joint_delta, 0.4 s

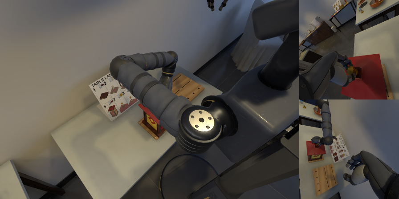R joints 111 60 -71 96 114 -89 -10, 481 -251 1459, 0 0 -100, 57 82 0, 20, tips 15 30 124, 21 64 126, 4 65 125, -12 65 121, -27 67 109. L joints 91 14 -112 94 108 -101 -151, 407 95 1089, 0 0 -100, 65 -76 -1, 21, tips 20 -28 124, 25 -65 126, 6 -62 125, -10 -43 56, -21 -42 51. Torso joints 901. Base. Camera -34 435 1795, 52 -32 -79, -53 -85 0

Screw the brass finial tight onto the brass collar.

R500499500499500500500499t500500500i500500500r500500500 L501500499502497500495487t499499500i500500500m500500500r500501501l500500500
